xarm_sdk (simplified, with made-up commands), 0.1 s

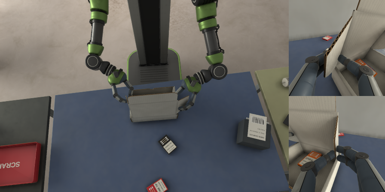R 528 -126 144, 89 36 -27, 40 -91 12, 0, tips 0 -11 145, 12 6 146, -12 6 143. L 572 120 130, 81 -52 -27, -54 -84 3, 0, tips 0 10 144, 12 -3 145, -12 -10 145. Base. Camera 868 18 1016, -37 -6 -92, 2 100 -8
right.set_servo_cartesian([528.4, -126.4, 143.7, 156.2, -72.8, 46.5])
right.set_gripper_position(0)
right.move_thumb(0.0, -10.9, 145.0)
right.move_index(11.5, 5.6, 146.1)
right.move_middle(-11.5, 6.4, 142.7)
left.set_servo_cartesian([572.3, 119.6, 129.6, 174.6, -74.2, -27.2])
left.set_gripper_position(0)
left.move_thumb(0.0, 10.0, 143.8)
left.move_index(11.5, -3.4, 144.8)
left.move_middle(-11.5, -10.0, 145.0)
base.move(0.0, 0.0, 0.0)

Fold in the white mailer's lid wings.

right.set_servo_cartesian([533.7, -130.6, 144.6, 158.2, -71.4, 49.1])
right.move_thumb(0.0, -8.9, 144.0)
right.move_index(11.5, 1.6, 144.1)
right.move_middle(-11.5, 6.5, 142.7)
left.set_servo_cartesian([581.2, 121.2, 129.5, 172.1, -72.7, -29.3])
left.move_thumb(0.0, 8.0, 143.8)
left.move_index(11.5, 0.6, 143.8)
left.move_middle(-11.5, -9.0, 145.0)
base.move(-0.1, -0.1, 0.0)
